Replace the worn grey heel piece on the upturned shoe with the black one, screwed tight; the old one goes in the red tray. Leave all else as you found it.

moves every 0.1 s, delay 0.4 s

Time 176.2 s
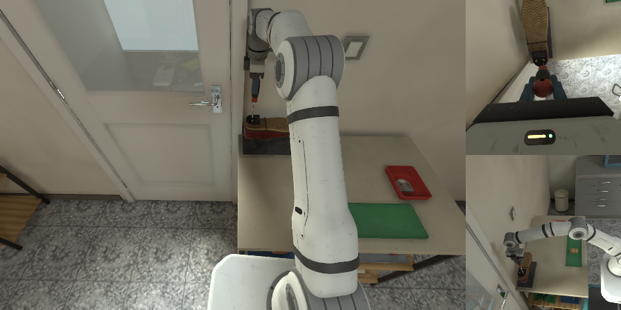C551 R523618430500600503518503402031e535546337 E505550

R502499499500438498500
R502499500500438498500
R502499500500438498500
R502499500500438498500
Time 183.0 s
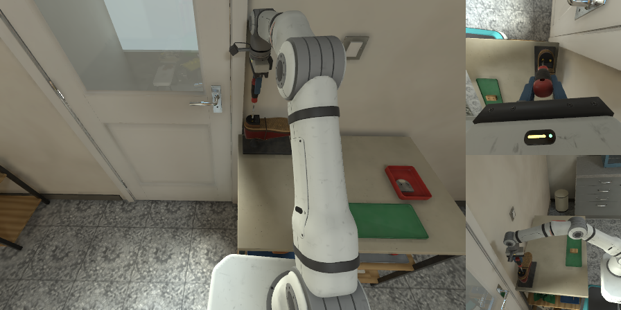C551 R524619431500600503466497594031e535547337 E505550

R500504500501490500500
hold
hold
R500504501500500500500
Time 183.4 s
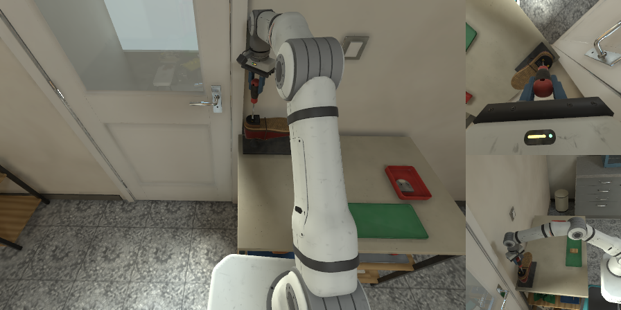C551 R524619431500600503417498556031e535548338 E505550

hold
hold
R501504500500525500500
R501504500500550501500
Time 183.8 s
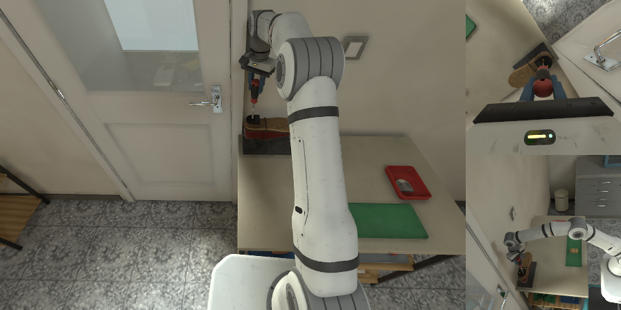C551 R524619431500600504415498553031e535547338 E505550

R501504499500563502500
R501504499500564502500
R501504499500564502500
R500504499500564502500
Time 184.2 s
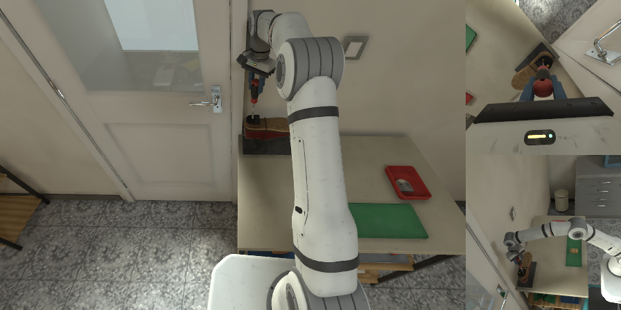C551 R524619431500600504436497577031e535547338 E505550

R500504498500565502500
R499504498500565501500
R498504499500564502500
R498504499500564502500
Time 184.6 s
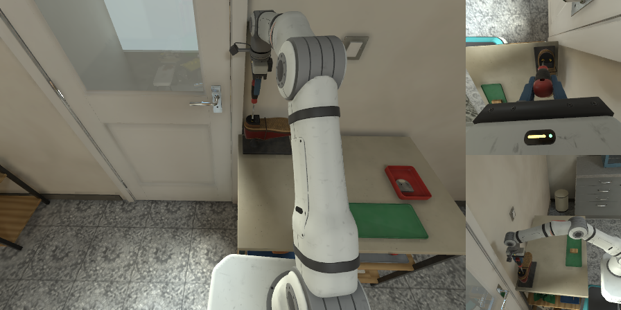C551 R524619430500600504520496598031e535546338 E505550

R498504499500564502500
R498504500500564502500
R498504501500564503500
R499504501500564503500
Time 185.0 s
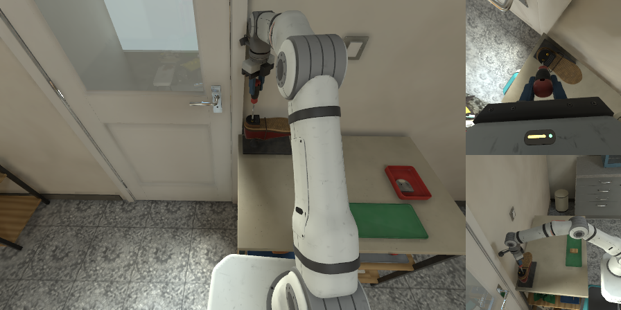C551 R524619430500600504589498545031e535546337 E505550

R499504501500564503500
R498504501500565502500
R498504502500565502500
R499504502500564502500
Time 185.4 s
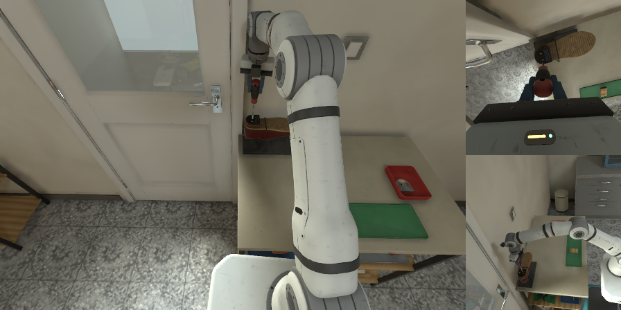C551 R523620430500600504591501459031e535546337 E505550

R500504502500564503500
R500504502501564503500
R500504502501564502500
R500504502500561502500
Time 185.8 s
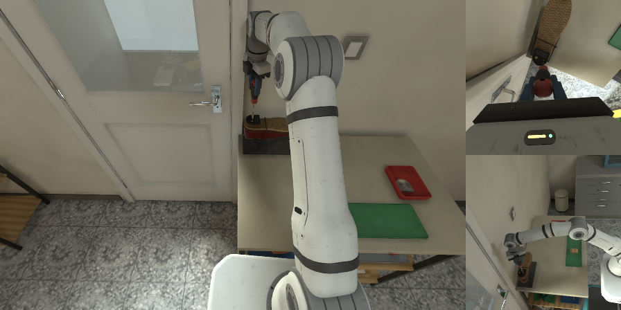C551 R523620430501600503525503403031e534547338 E505550

R500500502500542502500
R501497501500517501500
R500497500500483500500
R499498499501455499500
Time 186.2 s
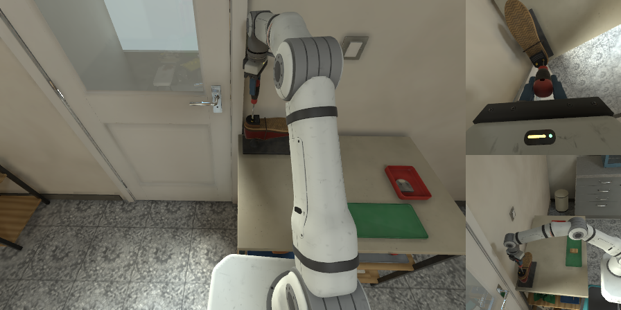C551 R523620431501600503442503419031e534547338 E505550

R499499498501441498500
R500499498500438498500
R500500498499438498500
R501500498499438498500
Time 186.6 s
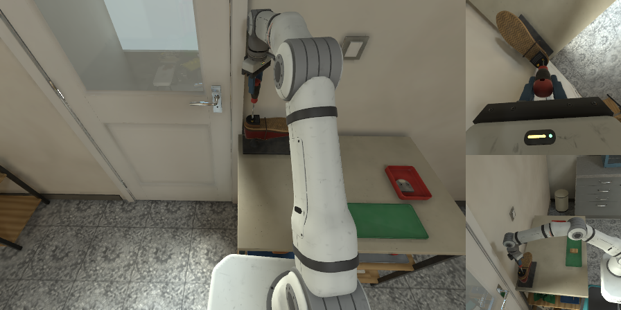C551 R523619431500600503454503411031e534547338 E505550

R501499497500438498500
R502499498500438498500
R502499498500438498500
R502500500499438498500
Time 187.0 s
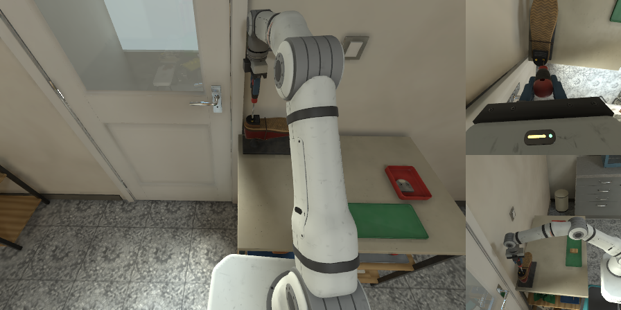C551 R523619430500600503539503408031e534546337 E505550

R502499500500438498500
R502499500500438498500
R502499500500438498500
R501500500500438498500
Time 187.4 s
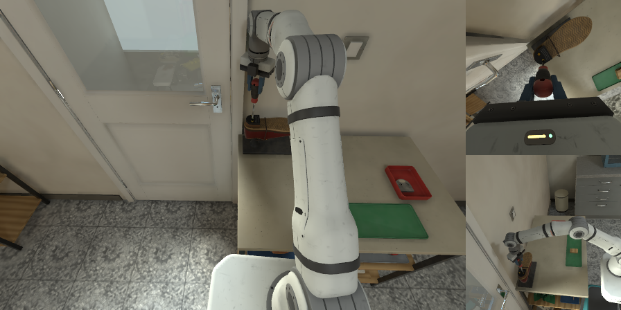C551 R523619429500600503596501472031e535546336 E505550

R501500501500438498500
R501499501500438498500
R501499502500438498500
R500500502500438498500
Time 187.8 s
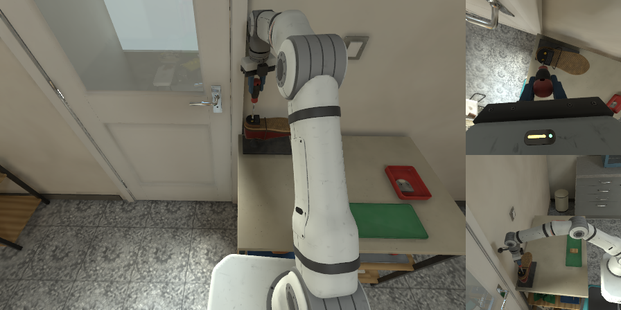C551 R524619430500600504583498556031e535546336 E505550

R500500502500438498500
R499500501500438498500
R499500501500438498500
R499502501500441498500
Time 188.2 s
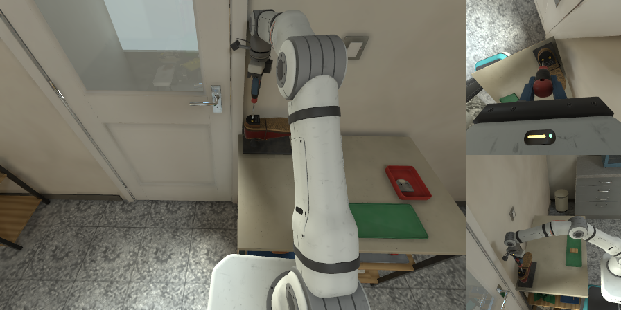C551 R524619430500600504509496599031e535546337 E505550

R499504501500456499500
R500505501500475499500
R500504500500490500500
R500504500500497500500
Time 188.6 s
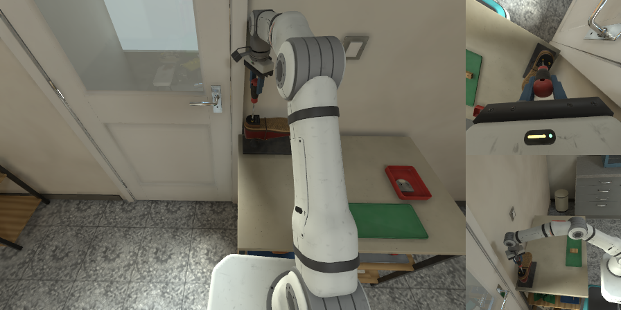C551 R524619431500600504430498571031e535547338 E505550

hold
hold
R500504500500525500500
R501504499500550501500
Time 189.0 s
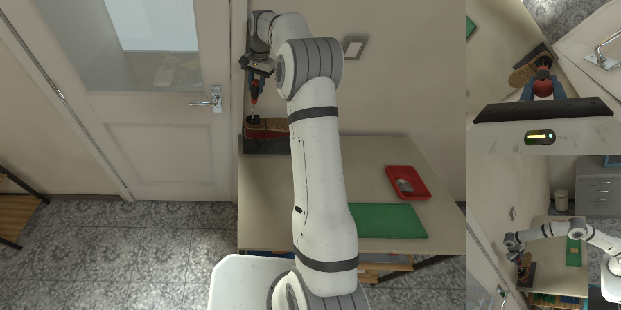C551 R524620431500600503415498553031e535547338 E505550

R501504499500563502500
R501504499500562502500
R501504499500552501500
R500504499500541501500
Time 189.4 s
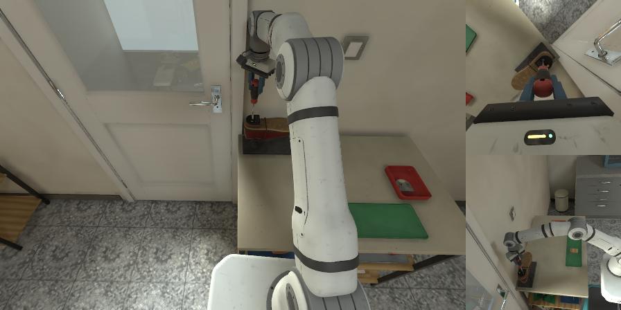C551 R524620431500600504437497577031e535547338 E505550

R500504499500534501500
R500504499500533501500
R500504499500533501500
R500504500500532501500
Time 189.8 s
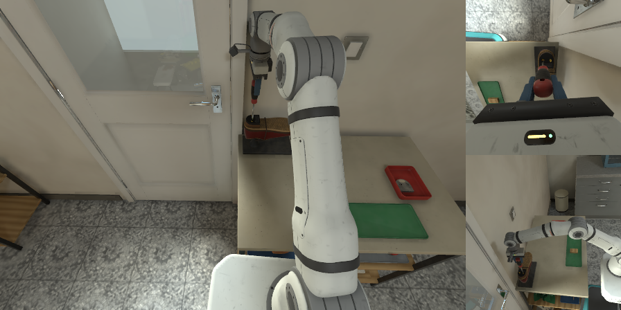C551 R524620431500600504504496600031e535546338 E505550

R500504500500532501500
R499504500500533501500
R499504499500533501500
R499504500500532501500
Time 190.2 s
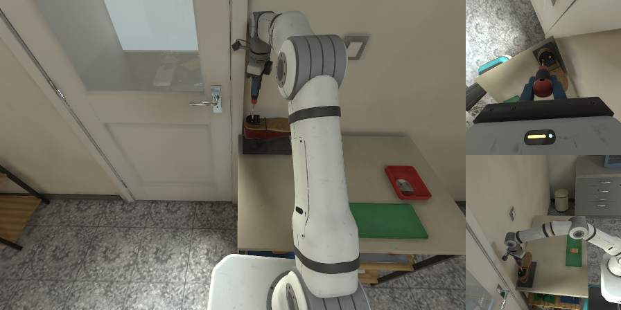C551 R524620430500600504547496588031e535546337 E505550

R499504500500532501500
R499504500500532501500
R499504500500533501500
R499504500500533501500
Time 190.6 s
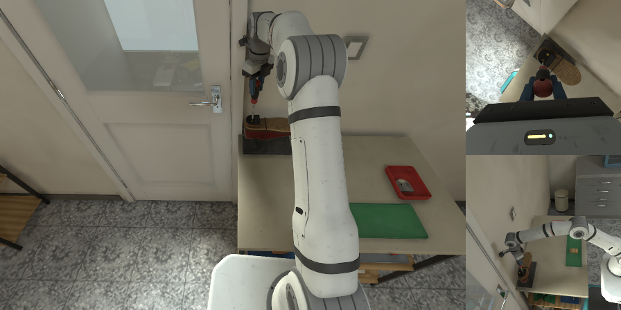C551 R524620430500600504581497559031e535546337 E505550

R499504500500532502500
R499504500500532502500
R499504500500533502500
R499504501500533501500
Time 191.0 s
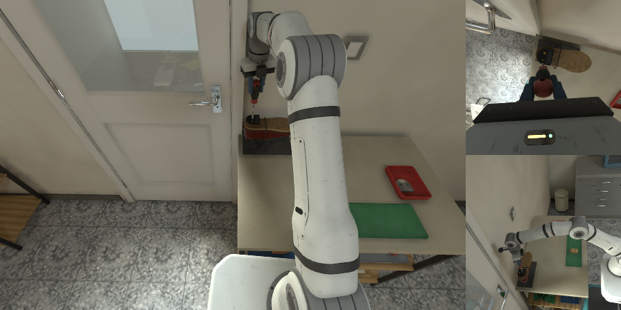C551 R524620430501600504598499518031e535546337 E505550

R499504501500532501500
R499504501500532502500
R499504501500532502500
R499504501500533501500
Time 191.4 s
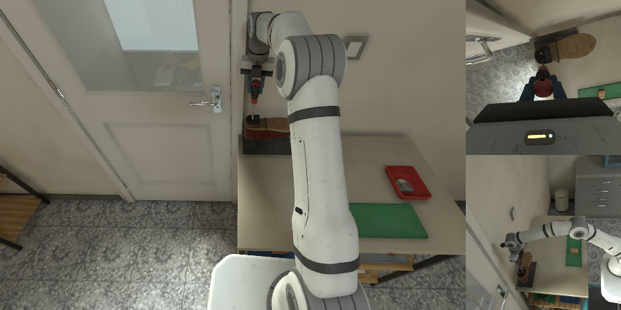C551 R523620430501600504597500474031e535546337 E505550

R499504501500533501500
R499504501500532502500
R500504501500532502500
R499504501500533502500
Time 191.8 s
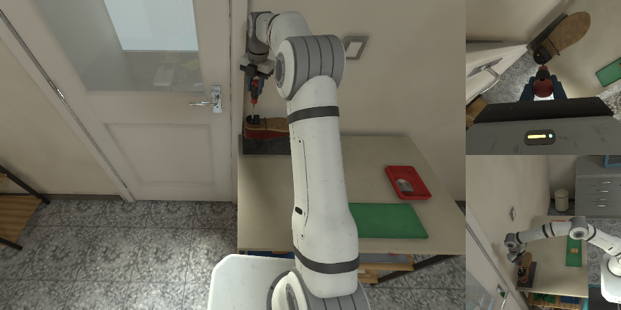C551 R523620430501600504576502435031e534546337 E505550

R499504501500533501500
R499504501500532501500
R500504501500532502500
R500504501500533502500
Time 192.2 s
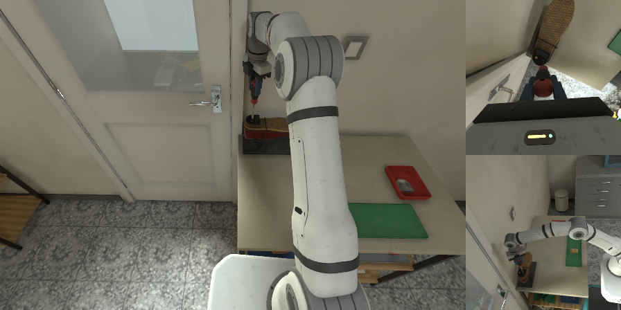C551 R523620430500600503540503409031e534546337 E505550

R500504501500534502500
R500504501500533501500
R500500500500497500500
R500500500
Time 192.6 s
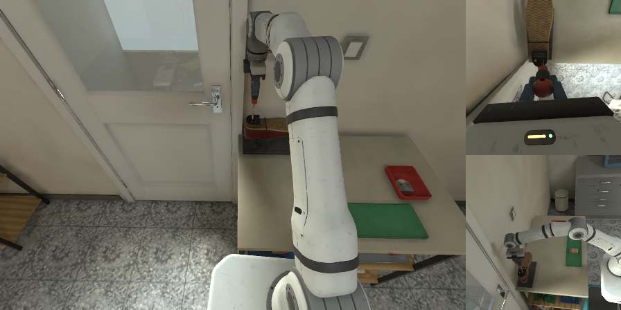C551 R523620430500600503498503400031e534547338 E505550

hold
hold
hold
R500495500
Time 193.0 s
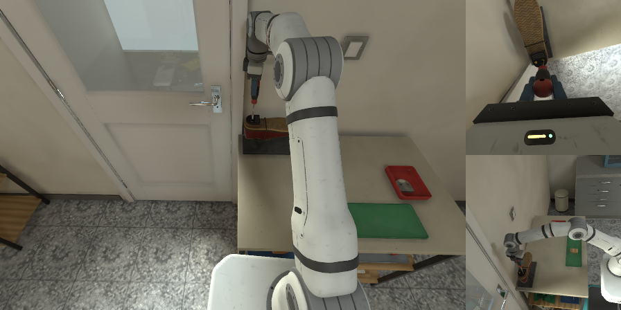C551 R522620430500600503491503400031e534547338 E505550

R500490500501496500500
R500489499501477499500
R500492498500456498500
R500495499500444498500
R501496501500441498500
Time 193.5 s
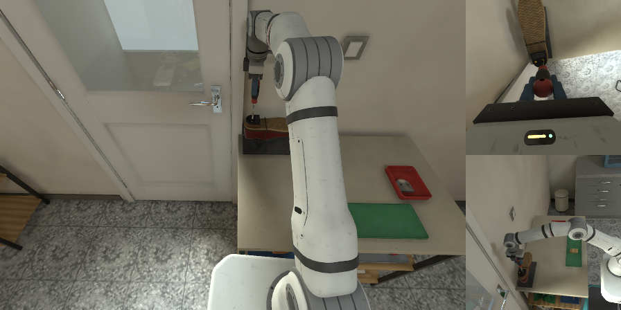C551 R522618430500600503492503400031e534546337 E505550

R502497503500441499500
R502498506499442498500
R502500508499442498500
R502500509500441498500
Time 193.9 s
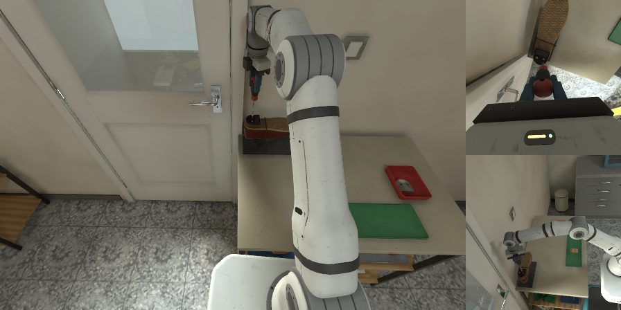C551 R523616430501600504559503419031e534545336 E505550

R503500509500441499500
R503499509500442498500
R501500508500442498500
R500500506500441498500
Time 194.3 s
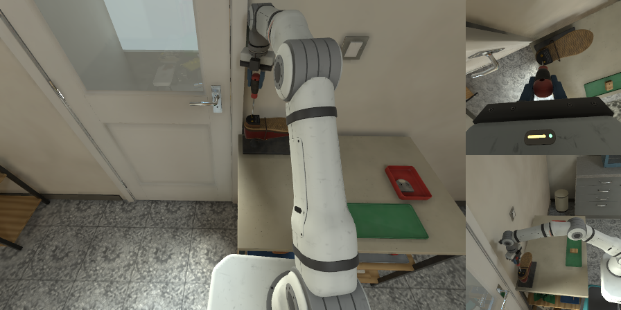C551 R523616433500600504599500489031e535549339 E505550

R501500503500441498500
R501499502500441499500
R501499501500442499500
R500499501500445499500
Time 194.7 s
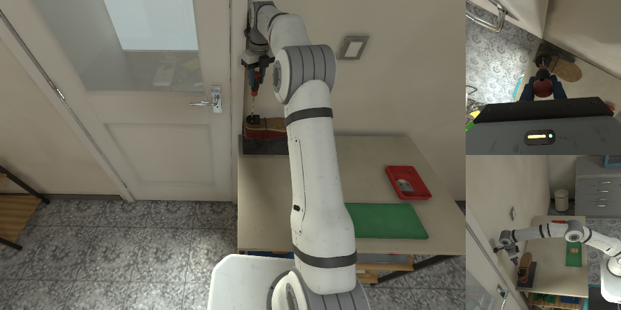C551 R524616436500600503575498566031e535553342 E505550

R500500500501464499500
hold
R500499500500498500500
hold
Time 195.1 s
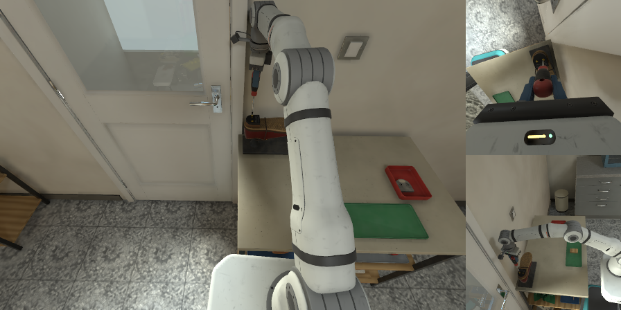C551 R524616437499600503503497600031e535554343 E505550

hold
R500501499500500499500
R500502499501500499500
R500503499
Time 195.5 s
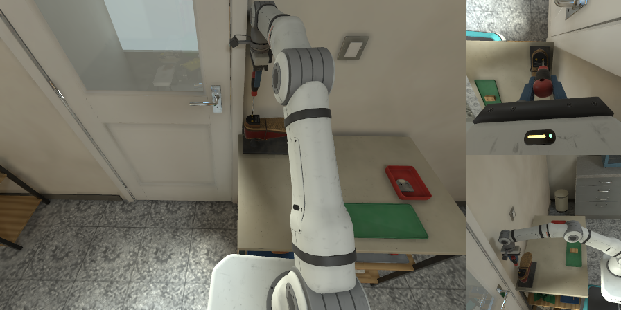C551 R524615437499600503490497599031e535554343 E505550

R500503500
R501505500
R500508500500504500500
R500507499500524501500
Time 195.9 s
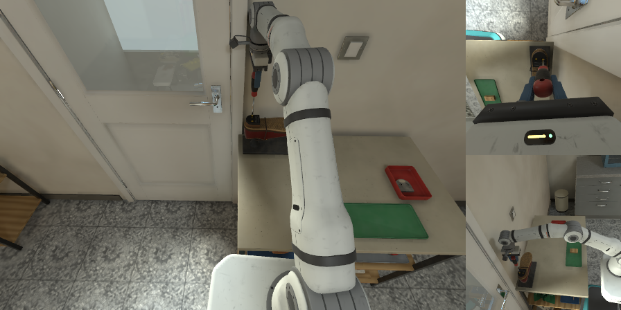C551 R524617437500600504490496599031e535553343 E505550

R500506498500547501500
R499506499500561502500
R499506499499564502500
R498506500499564502500
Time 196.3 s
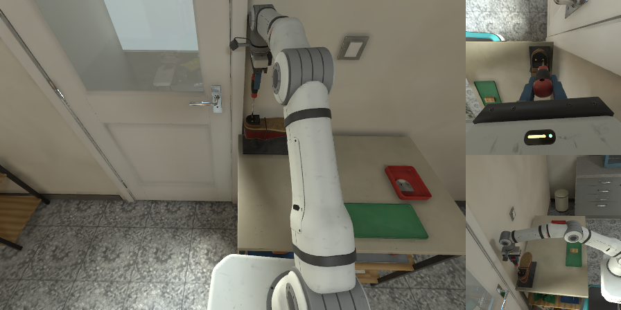C551 R524618438500600505503495600031e535553343 E505550

R498506500499563502500
R498505500500563502500
R498505500500564502500
R498505501500564502500
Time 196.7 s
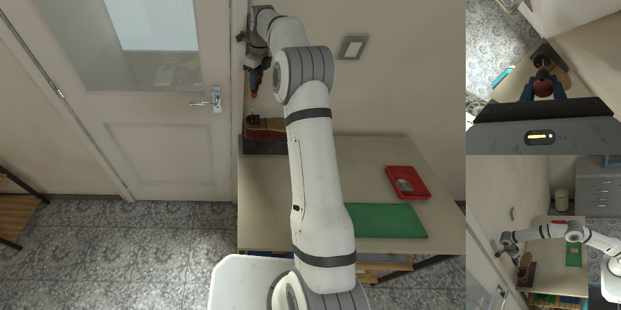C551 R524618437500600504578497562031e535553343 E505550

R498505502500564502500
R499505502500564502500
R499505502500564502500
R500505502500564502500
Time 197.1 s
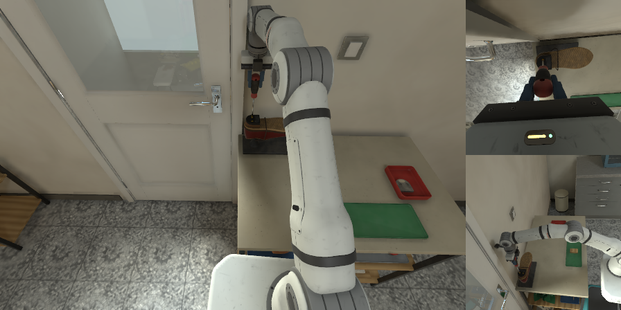C551 R523618437501600503597500478031e534553343 E505550

R500505502500559502500
R500505502500539501500
hold
R500505501500503500500
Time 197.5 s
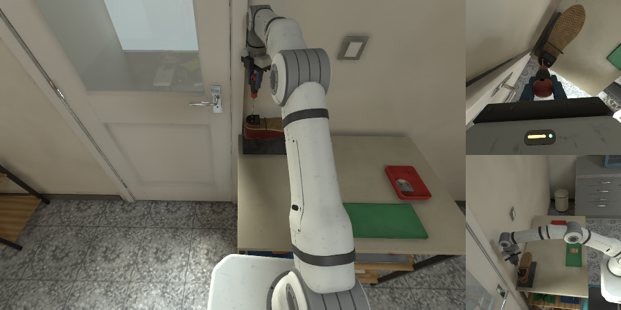C551 R523618437500600503543502410031e534554344 E505550

hold
R500504500
R500501500500503500500
R500498500500501500500
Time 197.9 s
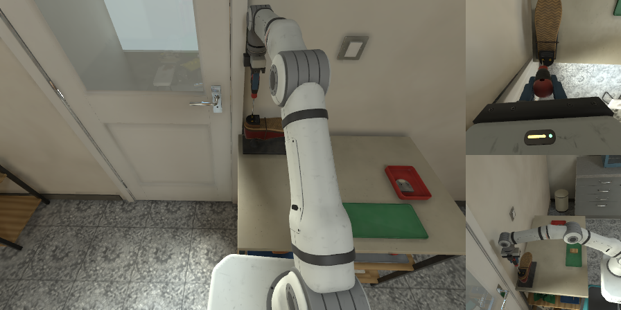C551 R523618437500600503511503401031e534555344 E505550

R500497500500481500500
R501498499500457499500
R501499498500445499500
R501500498500443498500
R501499498500443498500
